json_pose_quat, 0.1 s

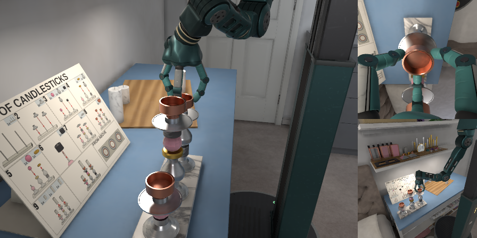R 275 349 990, 1 0 -100, -89 45 0, 51, tips 0 -33 151, 30 18 152, -29 17 152. Base. Camera 112 1040 1285, 21 -87 -45, -97 -24 1
{"arm": {"position": [0.275, 0.349, 0.990], "rotation": [0.003, -0.524, 0.852, -0.001], "gripper": 0.051, "thumb": [0.000, -0.033, 0.151], "index": [0.030, 0.018, 0.152], "middle": [-0.029, 0.017, 0.152]}, "base": [0.000, 0.000, 0.000]}

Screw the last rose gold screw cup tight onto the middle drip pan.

{"arm": {"position": [0.274, 0.351, 0.990], "rotation": [0.002, -0.521, 0.853, 0.000], "gripper": 0.038, "index": [0.030, 0.017, 0.151], "middle": [-0.028, 0.016, 0.151]}}
